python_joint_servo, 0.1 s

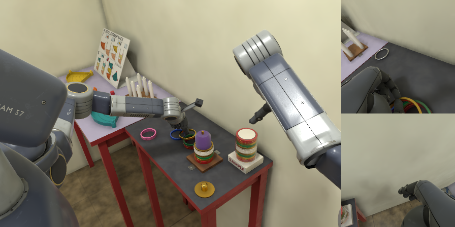R joints 16 105 -71 75 70 -105 111, 573 -53 319, 11 36 -93, 63 -75 -21, 96, tips 15 -12 123, 21 106 124, 4 106 125, -13 107 122, -28 104 102. L joints 46 87 -110 71 52 -58 105, 640 369 42, 20 -13 -97, -54 -84 0, 0, tips 18 -37 105, 19 -52 107, 6 -44 70, -10 -40 62, -21 -39 55. Torso joints 581. Base. Camera 80 -298 718, 49 67 -55, 75 -65 -12
right.servo_j([0.284, 1.840, -1.243, 1.302, 1.225, -1.836, 1.939])
right.gripper.move(0.096)
right.move_thumb(0.015, -0.012, 0.123)
right.move_index(0.021, 0.106, 0.124)
right.move_middle(0.004, 0.106, 0.125)
right.move_ring(-0.013, 0.107, 0.122)
right.move_little(-0.028, 0.104, 0.102)
left.servo_j([0.811, 1.524, -1.924, 1.236, 0.913, -1.014, 1.839])
left.gripper.move(0.000)
left.move_thumb(0.018, -0.037, 0.105)
left.move_index(0.019, -0.052, 0.107)
left.move_middle(0.006, -0.044, 0.070)
left.move_ring(-0.010, -0.040, 0.062)
left.move_little(-0.021, -0.039, 0.055)
torso.move(0.581)
base.move(0.000, 0.000, 0.000)

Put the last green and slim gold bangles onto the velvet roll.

left.servo_j([0.818, 1.525, -1.922, 1.240, 0.912, -1.019, 1.843])
left.move_thumb(0.019, -0.043, 0.104)
left.move_index(0.020, -0.048, 0.105)
left.move_middle(0.006, -0.044, 0.066)
left.move_ring(-0.010, -0.040, 0.058)
left.move_little(-0.021, -0.039, 0.053)
